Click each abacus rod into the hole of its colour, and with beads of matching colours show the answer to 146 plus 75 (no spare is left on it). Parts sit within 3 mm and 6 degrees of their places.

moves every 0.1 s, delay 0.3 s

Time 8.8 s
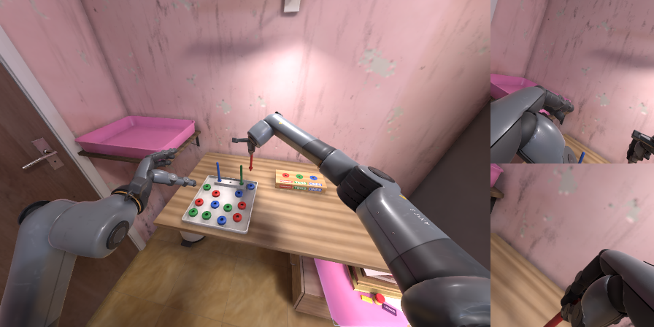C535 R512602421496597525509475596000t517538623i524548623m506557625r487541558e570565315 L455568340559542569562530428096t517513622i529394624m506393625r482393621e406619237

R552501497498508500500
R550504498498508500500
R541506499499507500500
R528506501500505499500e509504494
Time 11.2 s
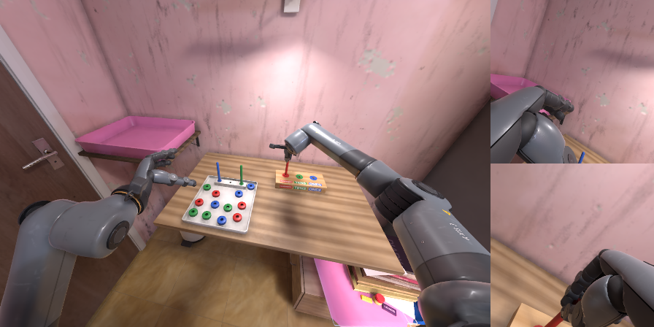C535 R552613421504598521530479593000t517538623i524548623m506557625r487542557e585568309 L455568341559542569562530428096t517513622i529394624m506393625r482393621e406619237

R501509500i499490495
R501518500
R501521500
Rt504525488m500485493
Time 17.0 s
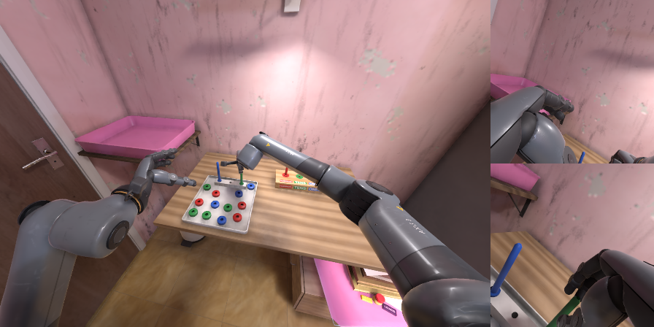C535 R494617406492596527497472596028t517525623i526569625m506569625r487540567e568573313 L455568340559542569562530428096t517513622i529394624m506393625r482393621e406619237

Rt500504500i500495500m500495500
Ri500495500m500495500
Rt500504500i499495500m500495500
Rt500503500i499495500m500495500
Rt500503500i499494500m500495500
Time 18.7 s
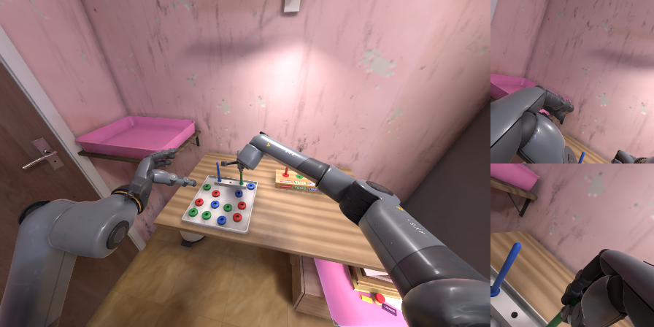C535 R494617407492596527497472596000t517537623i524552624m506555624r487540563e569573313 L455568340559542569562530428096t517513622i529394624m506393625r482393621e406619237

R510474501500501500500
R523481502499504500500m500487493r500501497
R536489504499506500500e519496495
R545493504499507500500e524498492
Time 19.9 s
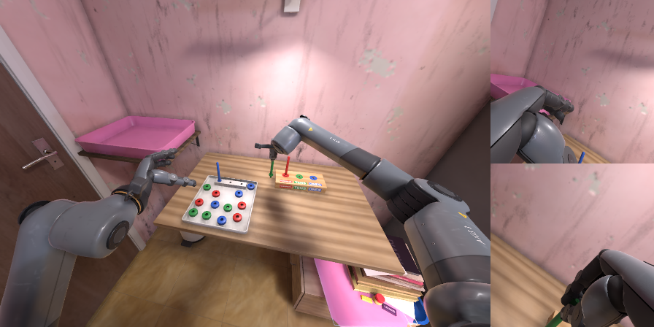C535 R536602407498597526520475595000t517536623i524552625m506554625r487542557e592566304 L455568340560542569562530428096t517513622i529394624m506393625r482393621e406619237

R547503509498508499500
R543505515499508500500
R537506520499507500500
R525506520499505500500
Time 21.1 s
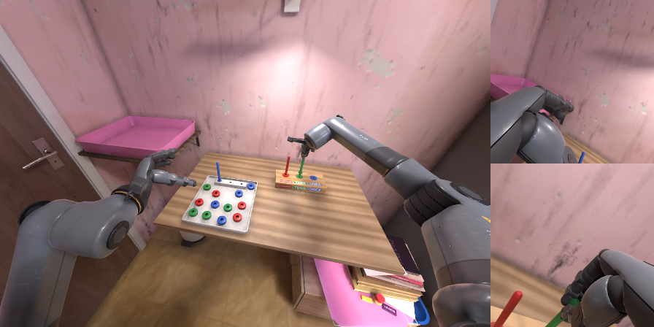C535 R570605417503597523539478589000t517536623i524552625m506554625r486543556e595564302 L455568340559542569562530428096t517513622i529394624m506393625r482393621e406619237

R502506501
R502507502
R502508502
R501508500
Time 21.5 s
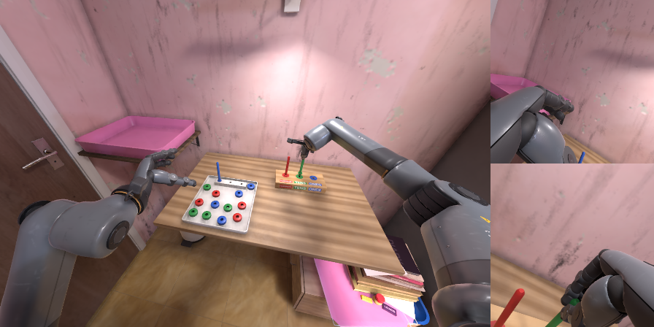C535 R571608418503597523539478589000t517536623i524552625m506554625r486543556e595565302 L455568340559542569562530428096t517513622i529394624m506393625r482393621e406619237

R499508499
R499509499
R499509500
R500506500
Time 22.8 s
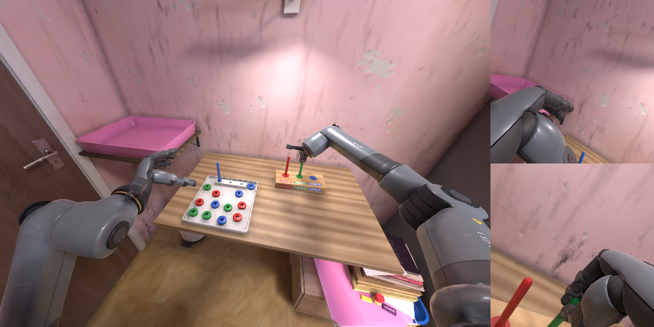C535 R571614419503597525539476589000t517538622i524552625m506555625r486543556e595568304 L455568341560541569562530428096t517513622i529394624m506393625r482393621e406619238

R501505501
hold
hold
R501504500
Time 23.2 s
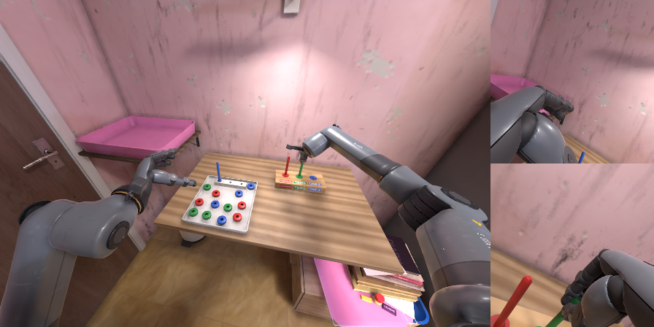C535 R571613418503597523539477589000t517539622i524551624m506556625r486543556e595568303 L455568341559542569562530428096t517513622i529394624m506393625r482393621e406619237

R501503499
R501502499
R500501499
R500500499
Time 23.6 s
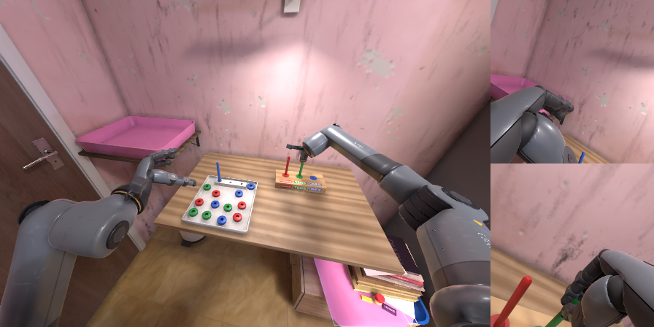C535 R571613418503597523539478589000t517539622i524551624m506556625r486543556e595567302 L455568340559542569562530428096t517513622i529394624m506393625r482393621e406619237

R500499499
R500498499
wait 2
R500500499t502513495i499493497m500491496
Rt500501500i500499500m500499500
R500501499t500499500i500501500m500501500
Rt500499500i500501500m500501500
Rt500498499i500501499m500502499
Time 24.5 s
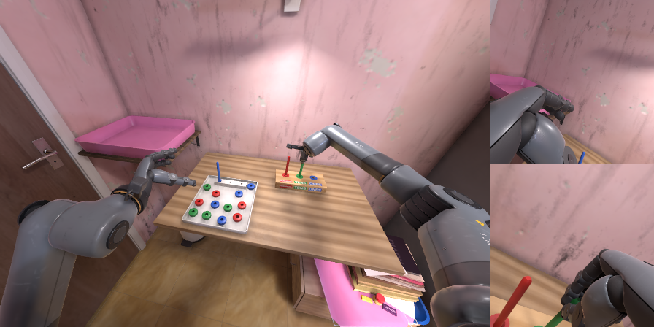C535 R571613417503597523539478589000t517538622i524552625m506557626r486543556e595567302 L455568340559542569562530428096t517513622i529394624m506393625r482393621e406619237

Rt500497499i500502499m500502499
R501500500t500491501i501513500m500508499r500498504
R501498500t500488501i502519499m500512499r500499505
R500489500t500491501i502517499m500509499r500499505
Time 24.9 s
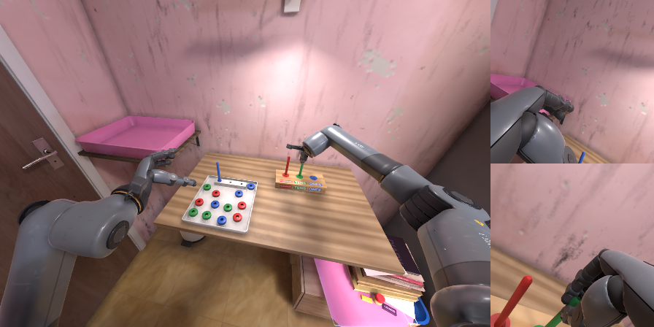C535 R571613417503597523539478589005t517535622i524554624m506560625r486543556e595567302 L455568340559542569562530428096t517513622i529394624m506393625r482393621e406619237

R497480501t500496501i501506500m500503500r500499505
R486478504500498500500i500499501r500499505
R474480508501496500500r500499504
R461483511501494500500i500498500m500499500
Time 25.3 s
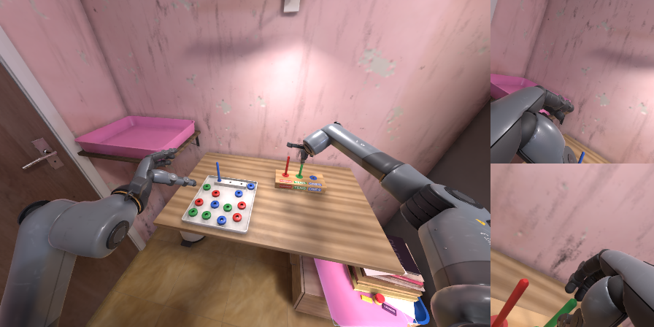C535 R570609418503597523539478589030t517525623i526573624m506571624r487541562e595566302 L455568340559542569562530428096t517513622i529394624m506393625r482393621e406619237

R454485512501492500500i500499500
R449488509501491500500i500499500r500500501
R448491505501492500500
R447493502501492500500
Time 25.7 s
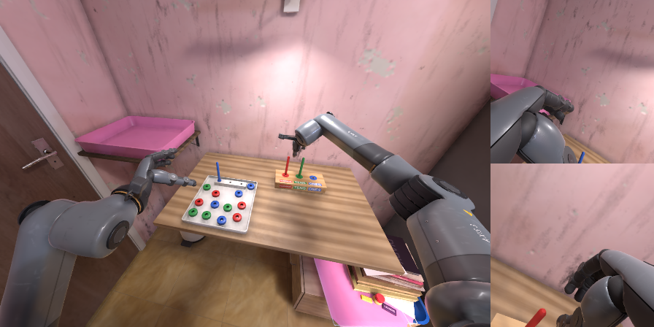C535 R555601422501597524531477592028t517525624i526570624m506570624r487540566e587563308 L455568340559542569562530428096t517513622i529394624m506393625r482393621e406619237

R447496499501491500500e477503509
R447500496501491500500e477506508
R447502493501492500500
R447503491501492500500
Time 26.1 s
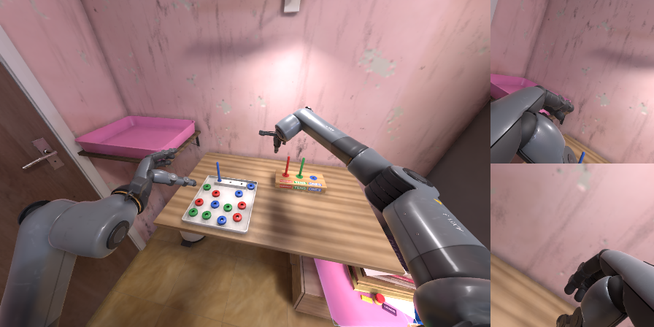C535 R531599423498597525519476595028t517525624i526569625m506569624r487540567e577563313 L455568340559542569562530428096t517513622i529394624m506393625r482393621e406619237

R448505490501491500500
R449506489501491500500
R448506489501492501500
R448508490501492501500
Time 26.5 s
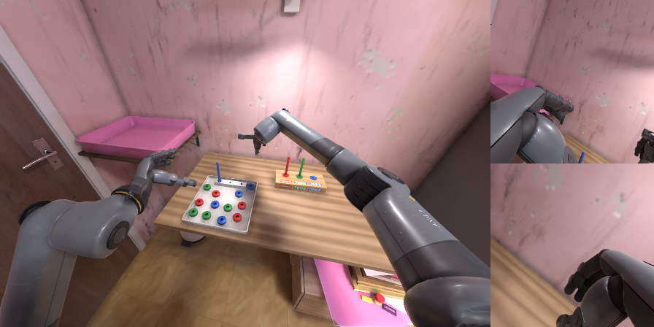C535 R508600420495597526506475597028t517525624i526569625m506569624r487540567e567564315 L455568340559542569562530428096t517513622i529394624m506393625r482393621e406619237

R448508490501491500500
R450508491501492500500e469504501
R454510493501493500500e468505499
R465509495501494500500
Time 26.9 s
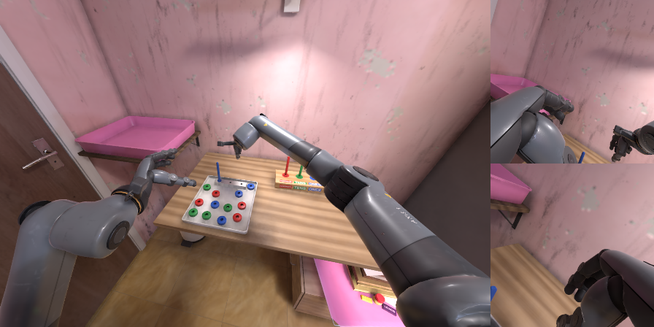C535 R485603416492596526494473596028t517525624i526569625m506569624r487540567e555565317 L455568340559542569562530428096t517513622i529394624m506393625r482393621e406619236

R477506497501496500500
R490503499
R497500500500499501500
hold
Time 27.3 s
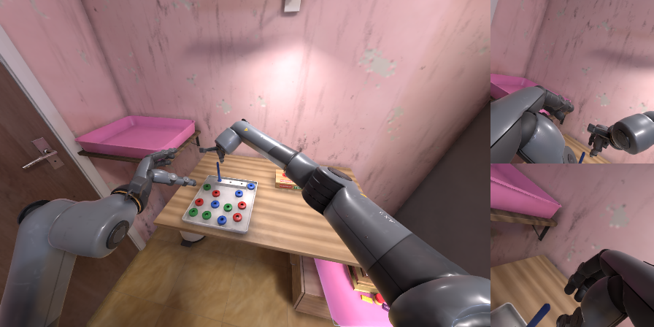C535 R469607413490596526485473595028t517525624i526569625m506569624r487540567e544566316 L455568340559542569562530428096t517513622i529394624m506393625r482393621e406619237

R501500500500500500500
R500501500
R495509498
R490518497
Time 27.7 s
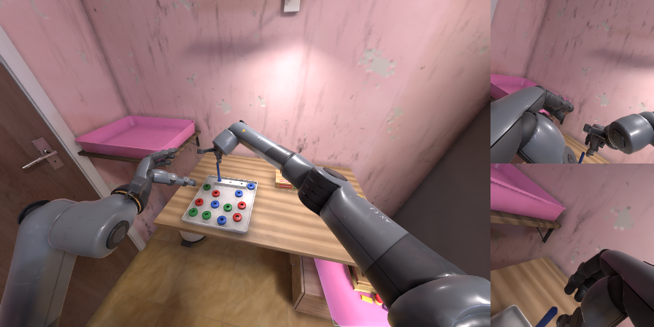C535 R468607413489596526485472595028t517525624i526569625m506569624r487540567e543566316 L455568340559542569562530428096t517513622i529394624m506393625r482393621e406619237

R491522498
R495520499e493502498
R499512500e496499500
hold
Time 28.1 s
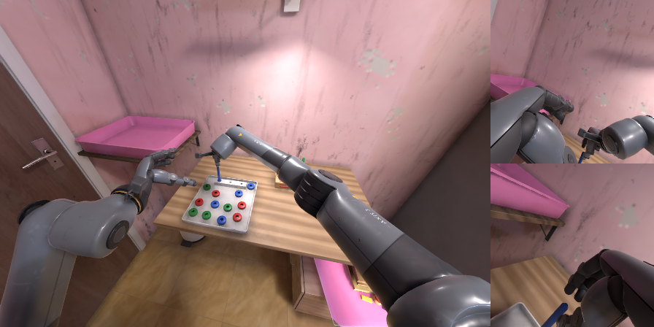C535 R465614413489596526485473595028t517525624i526569625m506569624r487540567e540568316 L455568340559542569562530428096t517513622i529394624m506393625r482393621e406619237

hold
hold
Rt500503500i500498500m500497500
Rt500505500i500495500m500495500
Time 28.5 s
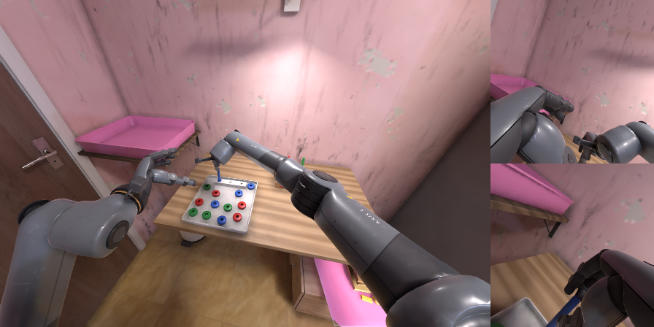C535 R465616413489596526485472595028t517525624i526569625m506569624r487540567e539567316 L455568340559542569562530428096t517513622i529394624m506393625r482393621e406619237

Rt500505500m500495500
Rt500505500i500495500m500495500
Rt500504500i500495500m500495500
Rt500505500i500495500m500495500
Rt500505500i500495500m500495500
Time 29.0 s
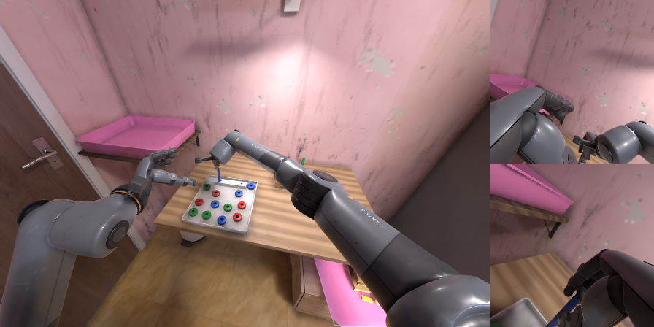C535 R465616413489596526485472595018t517530624i525565625m506564625r487540567e539567316 L455568340559542569562530428096t517513622i529394624m506393625r482393621e406619237

Rt500505500i500495500m500495500
Rt500505500i500495500m500495500
Rt500500499i499495500m500500499
Rt500503499i500499500m500498499
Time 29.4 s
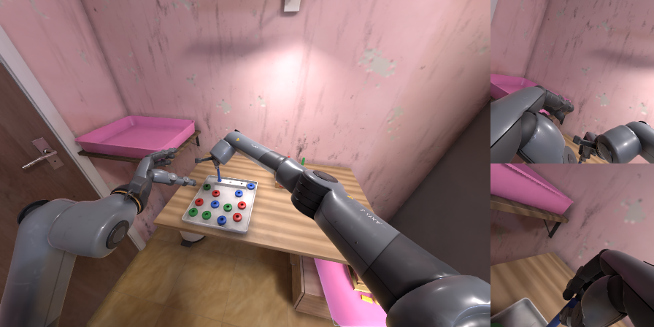C535 R465616413489596526485472595007t517535624i525559625m506559625r487540567e539567316 L455568340559542569562530428096t517513622i529394624m506393625r482393621e406619237

Rt501514496i500495498m500493497r500500499
Rt502524491i499491496m500488495r500500497
Ri499490496
R500498499m500488494r500500497
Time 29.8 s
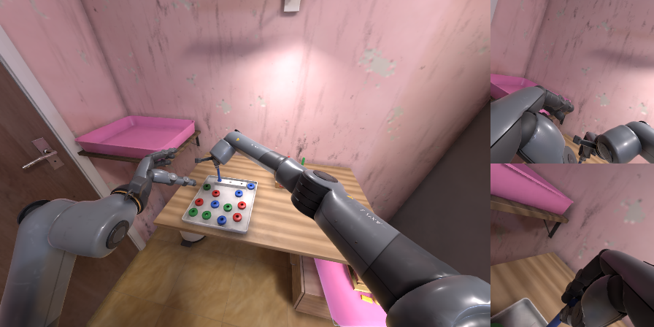C535 R465616413489596526485472595004t517535624i524555625m506558625r487540567e539567316 L455568340559542569562530428096t517513622i529394624m506393625r482393621e406619237

R500489499t502520492r500500497
R501479500r500500497
R506475500r500500497
R514477500500501500500
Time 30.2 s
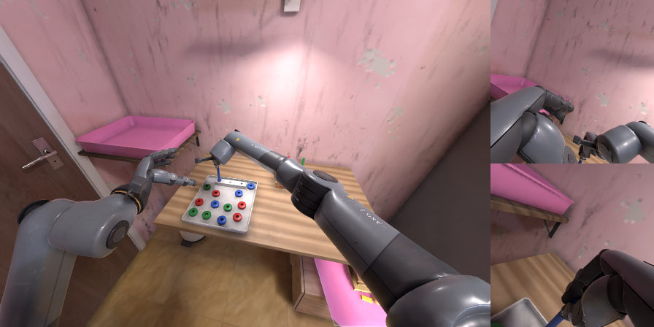C535 R465616412489596526485472595000t517539623i524554624m506557625r487541563e539567316 L455568340559542569562530428096t517513622i529394624m506393625r482393621e406619237

R530483500499504500500r500501497
R543491500499507500500
R551496499499508500500t502521491i499491496m500487493r500501498
R554496498499508500500t503524490i499489496m500485493r500501498
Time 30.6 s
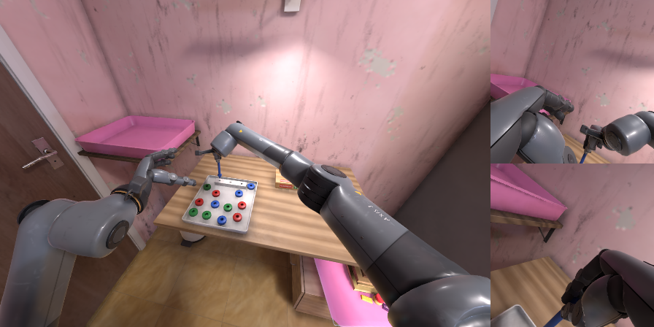C535 R469606413489596527486472595000t517539623i524554624m506557625r487541560e547563317 L455568340560542569562530428096t517513622i529394624m506393625r482393621e406619237

R554496498499509500500t503527488i499488495m500484492e540501494
R554497497499509500500t503528487i499488494r500501499e539502491
R554497496499508500500m500483491e537501490
R554497496499508499500
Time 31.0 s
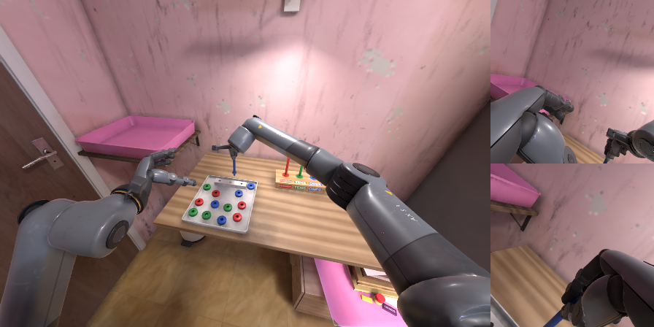C535 R492603412493596527498473596000t517539623i524553624m506557625r487542557e566563316 L455568340560542569562530428096t517513622i529394624m506393625r482393621e406619237

R554498495499509500500
R554498494498509500500
R553499494498508500500
R553499494499508500500
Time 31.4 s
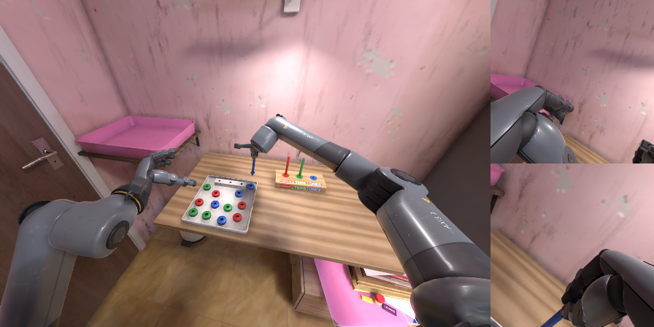C535 R516602410496596527511474596000t517539623i524553623m506557625r486543556e582563310 L455568340560542569562530428096t517513622i529394624m506393625r482393621e406619237

R554500495499509500500
R554500496499509499500
R554500498499509499500
R554501500499508500500
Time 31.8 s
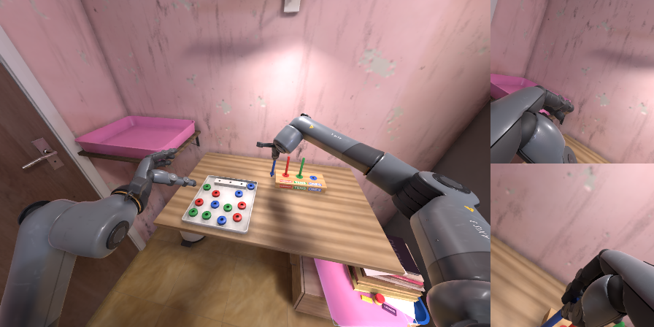C535 R539602408499597525523476594000t517539623i524553623m506557625r486543556e595561303 L455568340560542569562530428096t517513622i529394624m506393625r482393621e406619237

R554502503499508500500
R553503506499509500500
R550504511499509500500
R545506515499508500500
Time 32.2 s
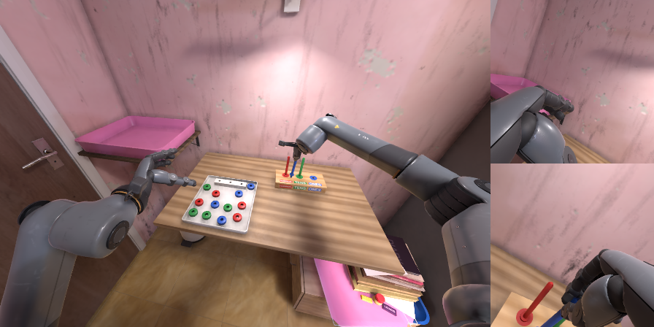C535 R564602407502597524535477591000t517539623i524553623m506557625r486543556e603558296 L455568340560542569562530428096t517513622i529394624m506393625r482393621e406619237

R533506515500506499500
R520504513500504499500
R509502507
hold
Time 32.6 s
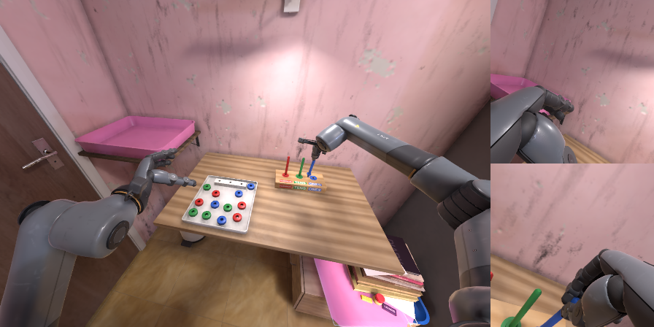C535 R585604412505597522546478586000t517539623i524553623m506557625r486543556e603559297 L455568340559542569562530428096t517513622i529394624m506393625r482393621e406619237

hold
hold
R500500500
R499501500499500499500i499490495m500482490
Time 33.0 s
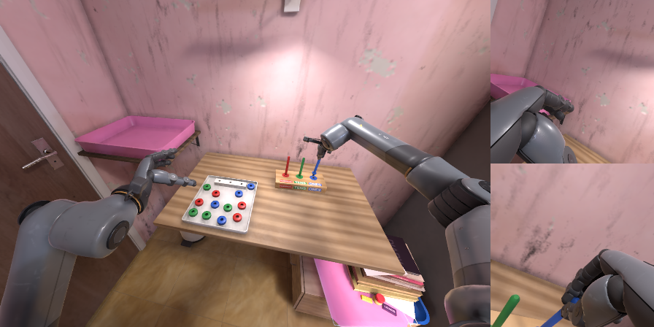C535 R588605414506597522548478585000t517539623i524553623m506557625r486543556e602559298 L455568340559542569562530428096t517513622i529394624m506393625r482393621e406619237

R497502500497500497500
R496504501497500496500
R499506501
R502507501
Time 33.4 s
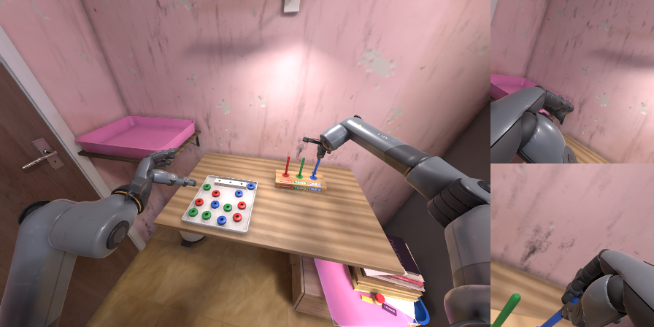C535 R588606414508598520548479585000t517539623i524553623m506557625r486543556e600559299 L455568340559542569562530428096t517513622i529394624m506393625r482393621e406619237

R503507501
R502508501
R500509500
R499509499
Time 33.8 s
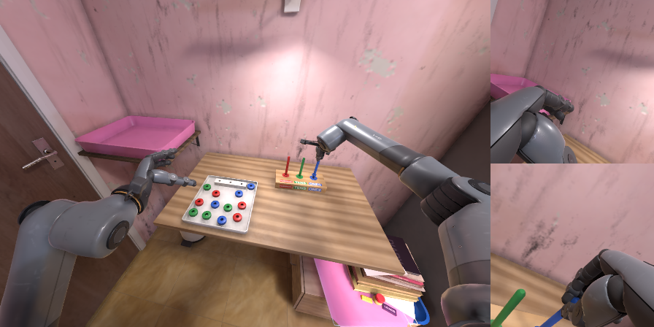C535 R588609415510598519547479585000t517539623i524553623m506557625r486543556e599560300 L455568340559542569562530428096t517513622i529394624m506393625r482393621e406619237

R499509499
R500507500
R500504500
hold
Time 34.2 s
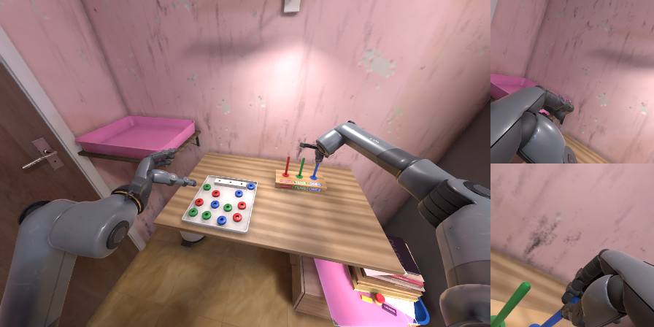C535 R588613415510598519547479585000t517539623i524553623m506557625r486543556e599561300 L455568340559542569562530428096t517513622i529394624m506393625r482393621e406619237

hold
R500513500
R501521500
R501522499t502526488i499489496
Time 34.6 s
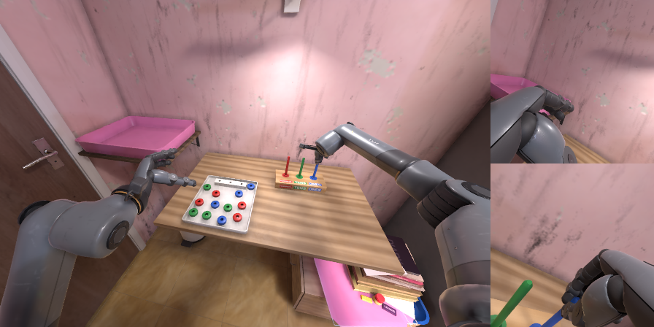C535 R588613415510598519547478585000t517540623i524553623m506557625r486543556e599562300 L455568340559542569562530428096t517513622i529394624m506393625r482393621e406619237

R502520500t503527487i499487495m500484492
R501512502
R501505502
R501504502
